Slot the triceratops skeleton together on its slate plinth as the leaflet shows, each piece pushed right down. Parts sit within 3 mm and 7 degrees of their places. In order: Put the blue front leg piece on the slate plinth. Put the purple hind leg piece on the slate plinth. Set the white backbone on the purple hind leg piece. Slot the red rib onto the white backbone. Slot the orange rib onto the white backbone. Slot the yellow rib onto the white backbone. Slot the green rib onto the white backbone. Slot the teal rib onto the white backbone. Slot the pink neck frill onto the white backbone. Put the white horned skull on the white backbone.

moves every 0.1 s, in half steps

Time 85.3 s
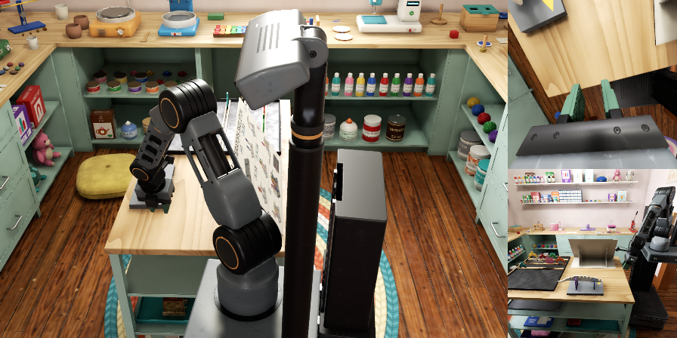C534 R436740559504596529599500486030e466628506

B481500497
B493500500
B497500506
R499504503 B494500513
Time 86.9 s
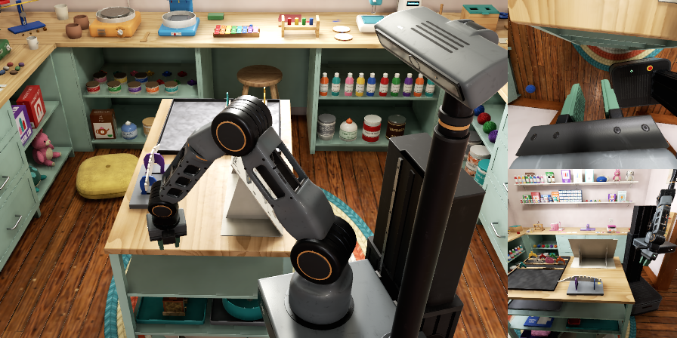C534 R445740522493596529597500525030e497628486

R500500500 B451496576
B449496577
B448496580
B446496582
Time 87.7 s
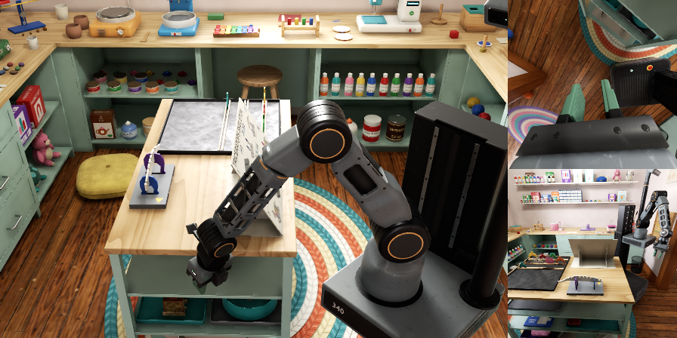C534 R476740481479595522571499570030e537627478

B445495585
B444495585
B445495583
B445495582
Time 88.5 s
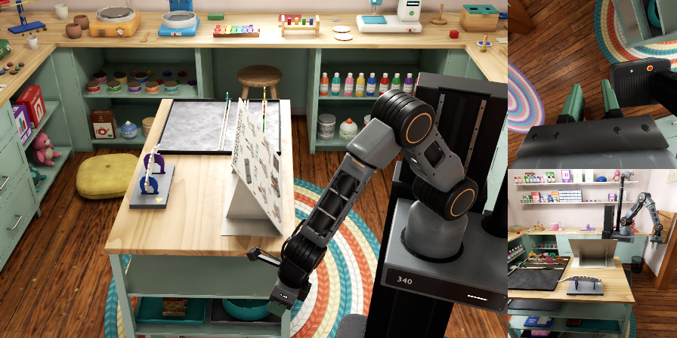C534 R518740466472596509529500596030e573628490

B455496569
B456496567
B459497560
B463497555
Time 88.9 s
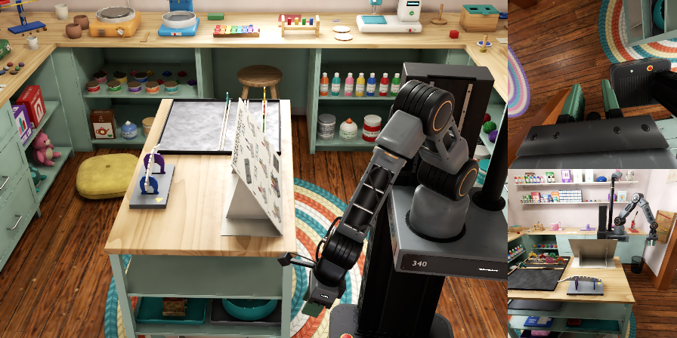C534 R537740465471596503510500600030e586628501

B466497552
R496502501 B469498545
B472498538
B475498534
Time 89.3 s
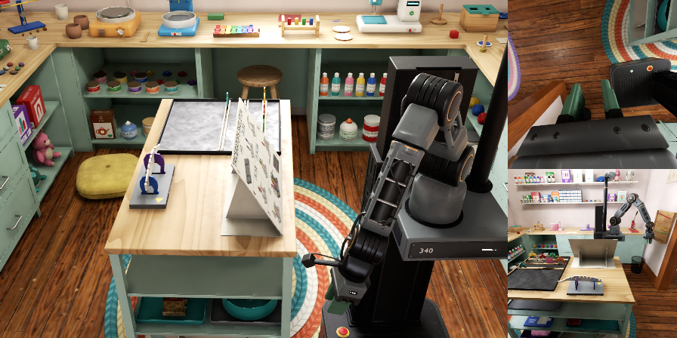C534 R551740467471596499495500600030e594628509

B478498529
R497502499 B482499521
B487499516
R494502499 B491499513
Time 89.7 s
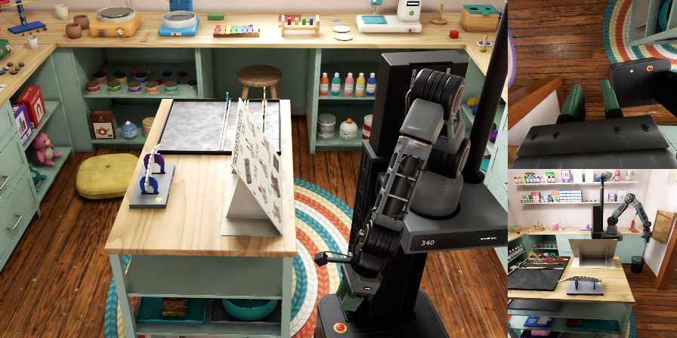C534 R557740469471596497488500599030e598628515

B494499509
hold
hold
hold
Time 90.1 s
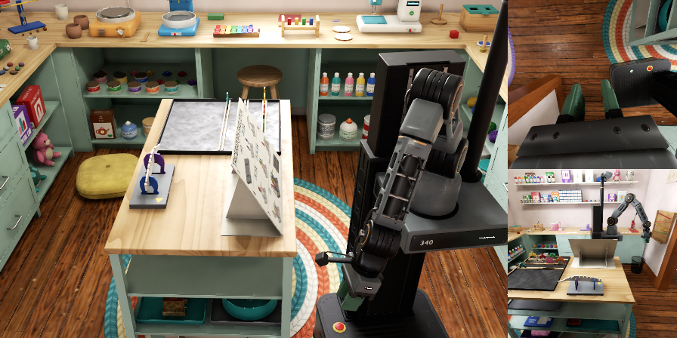C534 R557740470471596497487500599030e599628517

R499500503
hold
hold
hold
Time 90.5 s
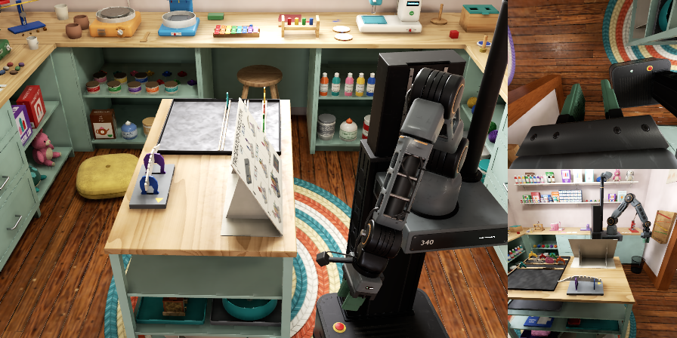C534 R558740469471596497487500599030e599628517

hold
hold
hold
B500500499
B496500495
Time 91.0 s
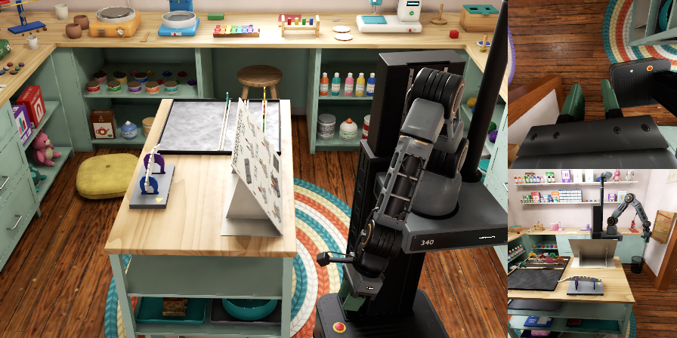C534 R558740469471596496487500599030e599628517

B490500487
B482500475
R497498507 B475501461
B468502449
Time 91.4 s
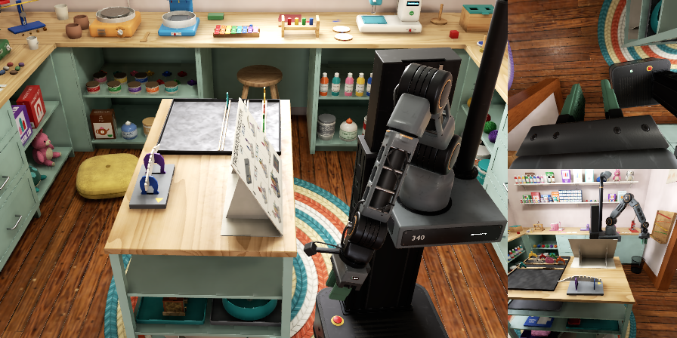C534 R549741481471596499493499600030e597627526

B462503440
B455504433
B449505426
R470520489 B447505423
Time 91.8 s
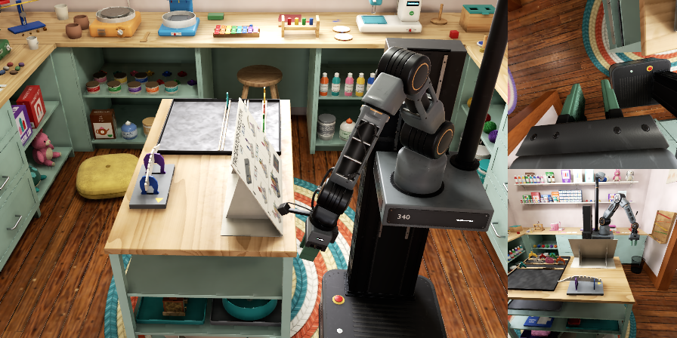C534 R533741516471596504511499599030e587628548

B443506420
B439507417
B436507416
R494502502 B436507418
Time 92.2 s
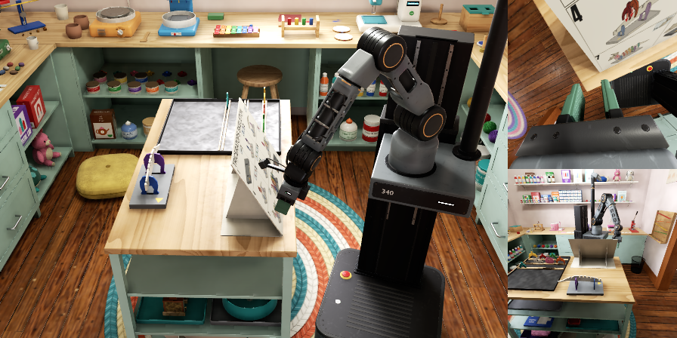C534 R522740566473596511535500594030e581628583

B435507420
B437506422
B437506423
B441506427
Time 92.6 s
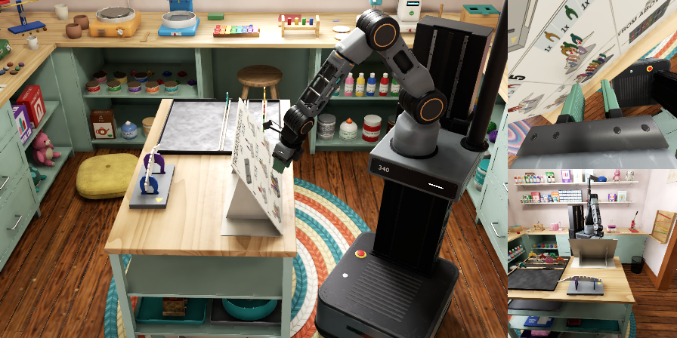C534 R524740618476596517557500582030e585628620

B443506430
B447505436
R497502499 B452504443
B458504450
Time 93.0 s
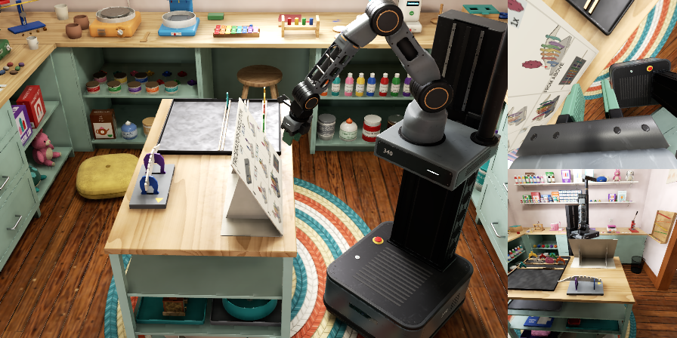C534 R535740658480596521572500570030e595628650

B464503457
B470503467
R496502488 B477502478
R498502480 B484502487
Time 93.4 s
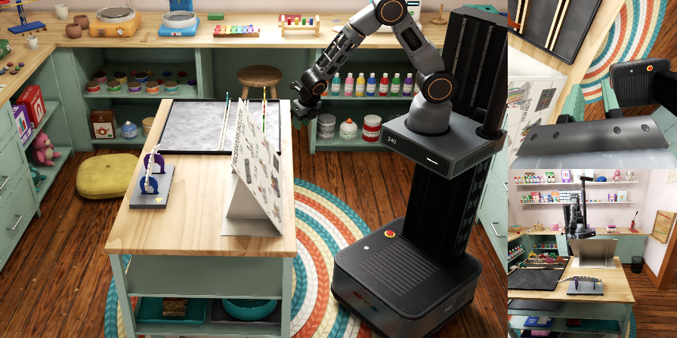C534 R544740680482596523579500561030e605628665

B492501496
R495504496
hold
hold
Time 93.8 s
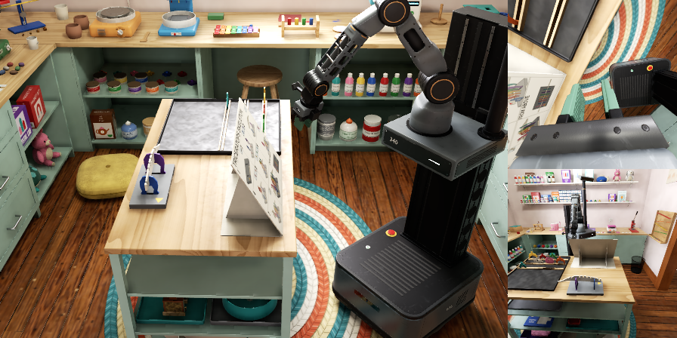C534 R545740679482596523579500562030e606628666

R498504504
hold
hold
hold
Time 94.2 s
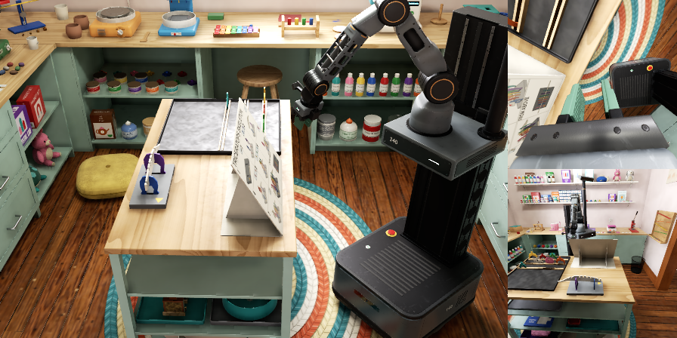C534 R545740680482596523579500561030e606628666

hold
hold
hold
B501500497
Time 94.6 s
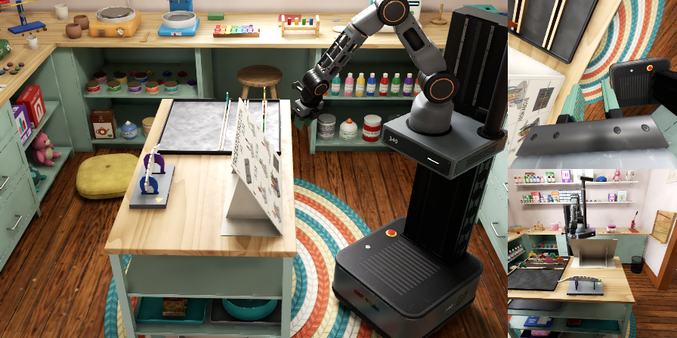C534 R545740680482596523579500561030e606628666

B506500489
B512500475
B519499458
R497504502 B524499443
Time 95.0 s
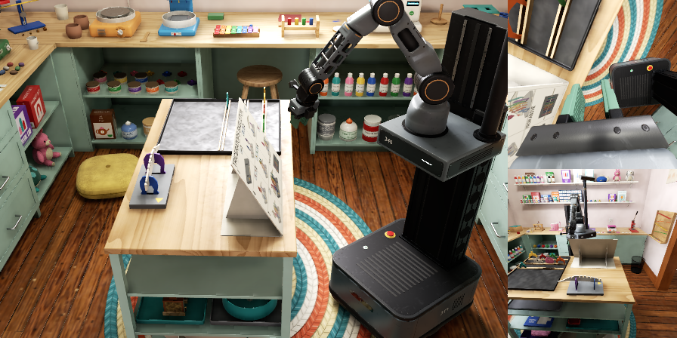C534 R541740684484596524583500556030e602628666

B529498431
B533497420
B537496414
B539496412
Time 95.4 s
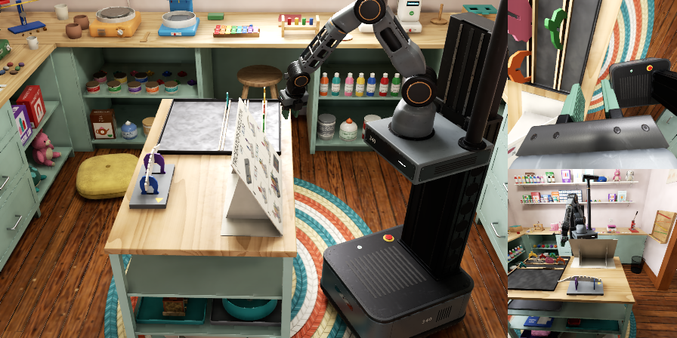C534 R535740699488596527591500541030e590628671

B540495411
R498504501 B539495414
B538495418
B536496426
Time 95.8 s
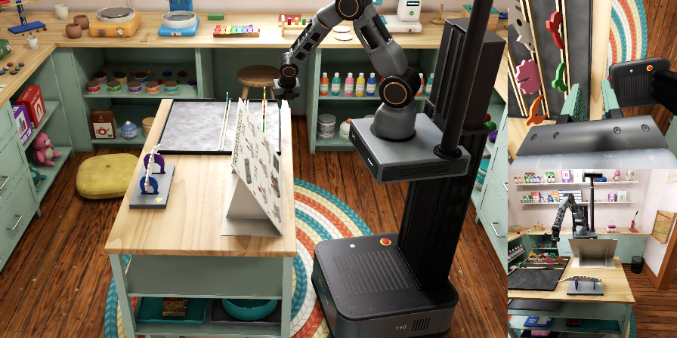C534 R531740723496596529599500515030e578628680

B533496433
B526496448
R499502498 B520497460
B515497474
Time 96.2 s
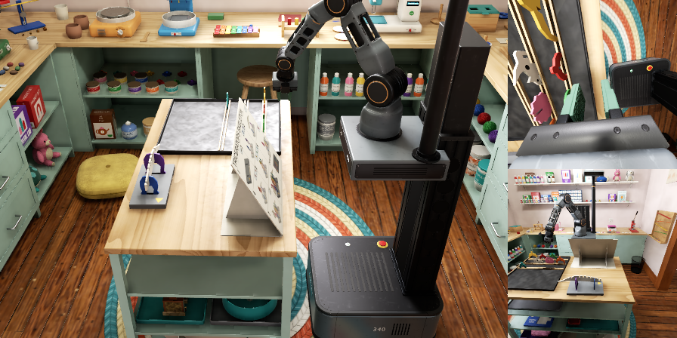C534 R531740737500596529600500500030e571628688

B508498488
R494502499
hold
hold
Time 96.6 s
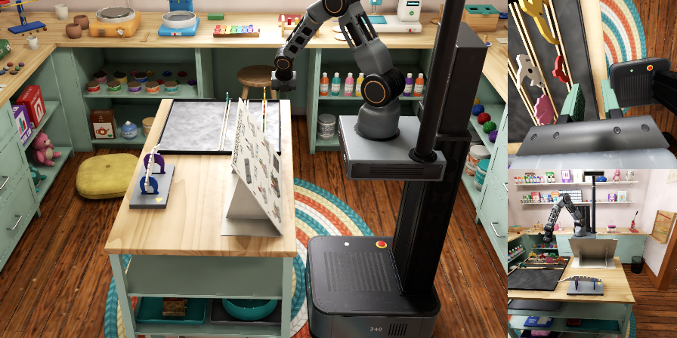C534 R530740738500596529600500499030e569628689

hold
hold
B501500500
B510500500
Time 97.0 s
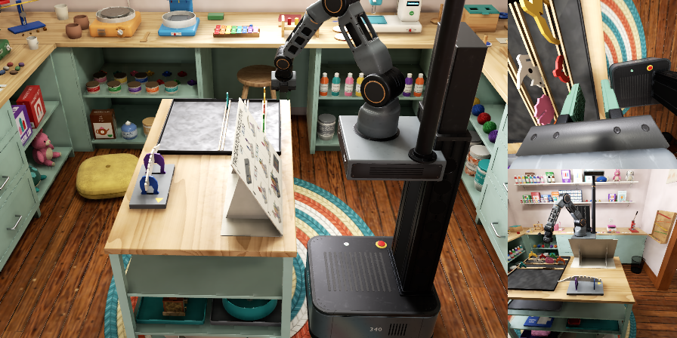C534 R530740738500596529600500499030e569628689

B525500500
B538500503
B542501508
B536501508
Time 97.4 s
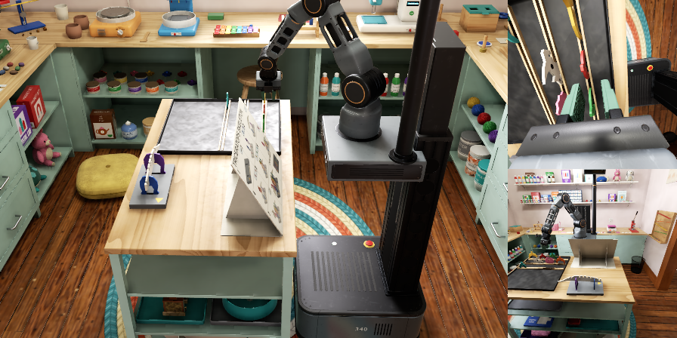C534 R513740737501595530600499499030e556628690

B520501506
hold
hold
hold
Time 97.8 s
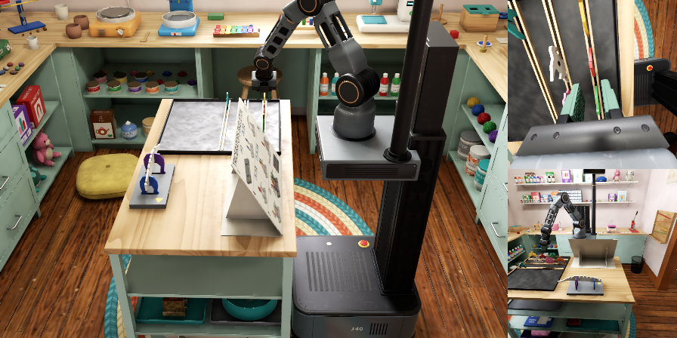C534 R511739737500596530600500499030e552627689

hold
hold
hold
hold
